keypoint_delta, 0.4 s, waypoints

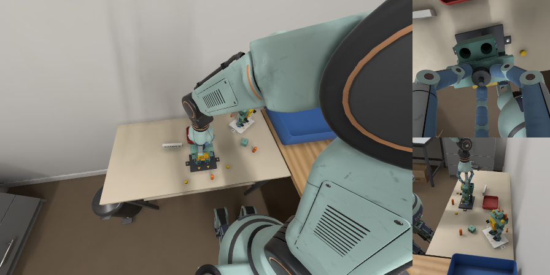R -20 525 283, 0 100 0, 84 0 -55, 31, tips 0 -24 145, 20 11 145, -20 13 145. Base. Camera 705, 0 85 53, 100 0 0

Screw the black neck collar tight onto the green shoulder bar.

R500498500488500464512500536t500499501i502501501m499500501 B500500500
